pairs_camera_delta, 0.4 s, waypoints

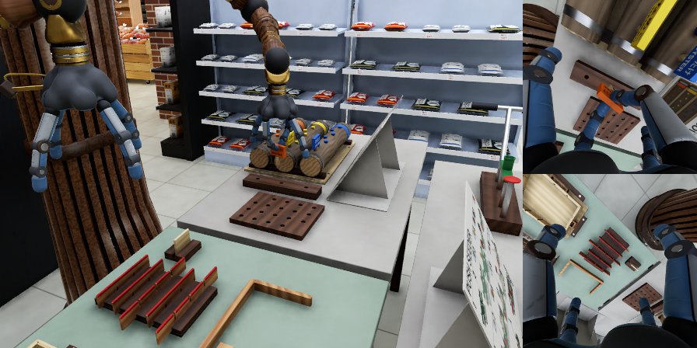R -319 -27 763, 2 91 41, 48 -37 79, 195, tips 0 -110 179, 109 0 179, 0 109 179, -109 0 179. L 56 -94 1361, 3 91 41, 67 -32 67, 6, tips 0 14 175, 115 0 177, 0 -11 174, -117 0 177. Base. Camera 621, -2 -91 -41

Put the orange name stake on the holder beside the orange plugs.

R: position x=+0 y=+0 z=+0 | L: position x=-11 y=-46 z=+27 rotation rx=+0.7 ry=+22.7 rz=+10.3 grip=-6 thumb thumb_x=+0 thumb_y=-12 thumb_z=-8 index index_x=+0 index_y=+0 index_z=+0 middle middle_x=+0 middle_y=+18 middle_z=-12 ring ring_x=+0 ring_y=+0 ring_z=+0 | base forward=+0 left=+0 turn_left=+0.0
